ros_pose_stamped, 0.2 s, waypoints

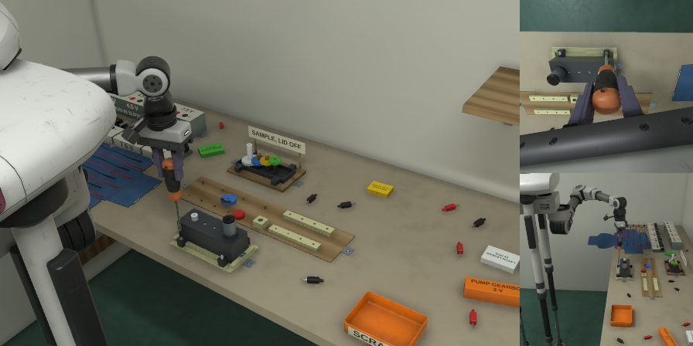R 591 47 208, 0 -1 -100, -10 100 -1, 31. Camera -229 -677 892, 72 44 -55, 49 -87 -6
pose: {position: {x: 0.5905, y: 0.0473, z: 0.2081}, orientation: {x: 0.049, y: -0.999, z: 0.006, w: 0.001}}
gripper: {position: 0.0311}

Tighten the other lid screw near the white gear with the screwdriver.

pose: {position: {x: 0.5895, y: 0.0493, z: 0.2071}, orientation: {x: 0.314, y: -0.949, z: 0.006, w: 0.003}}
gripper: {position: 0.0224}
